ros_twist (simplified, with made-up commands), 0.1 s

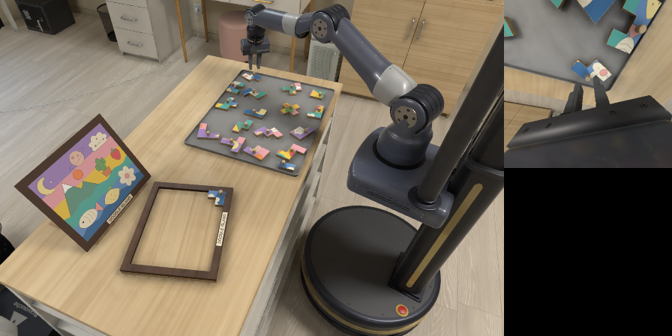R 731 -180 865, 10 -9 -99, 69 72 0, 23. Base. Camera 3 943 1645, 38 -58 -72, -84 -55 0

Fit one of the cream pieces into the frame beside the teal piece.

twist: {linear: {x: 0.006, y: -0.009, z: -0.013}, angular: {x: -0.02, y: -0.01, z: 0.00}}
gripper: {position: 0.023}
cmd_vel: {linear: {x: 0.000, y: 0.000}, angular: {z: 0.00}}
